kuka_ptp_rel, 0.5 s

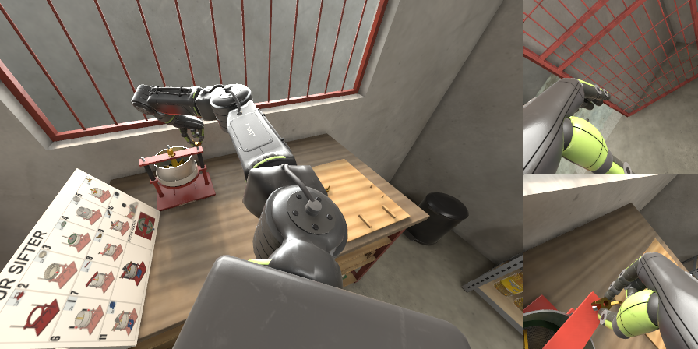R joints 102 57 -113 54 69 -103 118, 468 -615 235, -2 -2 -100, -57 -82 2, 4, tips 15 35 124, 16 61 126, 7 45 62, -10 43 56, -22 42 51. L joints 83 77 -38 125 83 -106 51, 375 343 416, 1 0 -100, -98 -17 -1, 96, tips 15 12 123, 21 -106 124, 4 -106 125, -13 -107 122, -28 -104 102. Torso joints 464. Base. Head -73 42. Camera 46 -81 639, 21 -71 -67, -96 -28 0

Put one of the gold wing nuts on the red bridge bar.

R: PTP_REL {A1 -1.21, A2 0.16, A3 0.20, A4 0.11, A5 0.06, A6 0.91, A7 0.59}
R: GRIP(0.0)
